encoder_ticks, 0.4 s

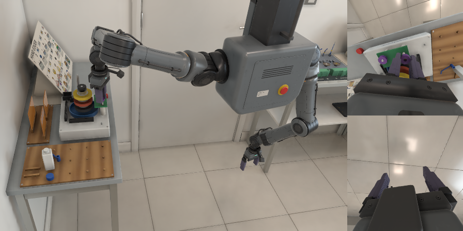R joints -22 10 -9 67 -8 -43 12, 170 -271 378, 0 0 -100, 11 -99 0, 94. L joints 21 114 -34 114 -71 16 159, 297 569 950, 0 1 -100, -81 59 0, 26. Torso joints 348. Base. Camera -875 790 1777, 71 -35 -61, -39 -92 8
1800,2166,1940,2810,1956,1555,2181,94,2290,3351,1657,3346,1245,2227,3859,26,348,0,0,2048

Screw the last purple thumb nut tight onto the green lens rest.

1801,2166,1940,2809,1956,1556,2181,94,2290,3347,1665,3350,1241,2228,3908,0,348,0,0,2048
